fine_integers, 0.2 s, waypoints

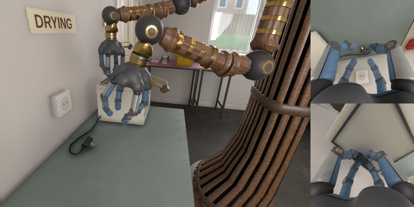R 757 170 220, 1 0 -100, -14 99 0, 37, tips 0 -28 178, 15 0 178, 0 29 178, -15 0 178. L 562 494 181, 30 4 -95, -64 75 -17, 60, tips 0 40 179, 40 0 179, 0 -40 178, -39 0 179. Base. Camera 332 1003 450, 20 -90 -39, -97 -24 6
75702,16990,21962,-2240,31276,-43,3669,0,-2752,17780,1527,28,17823,-5,2877,17757,-1507,25,17806,56169,49411,18106,-10081,26601,-1005,6009,0,3995,17871,3951,-33,17892,9,-3975,17848,-3941,1,17888,0,0,0

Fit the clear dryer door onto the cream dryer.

75694,16995,22028,-2241,31272,-43,2169,0,497,15654,-2962,22,13930,-4,-1603,14460,2984,19,13918,56145,49399,18119,-10084,26600,-1007,6016,0,3987,17876,3963,-33,17865,9,-4021,17832,-3943,1,17855,-3,8,-2
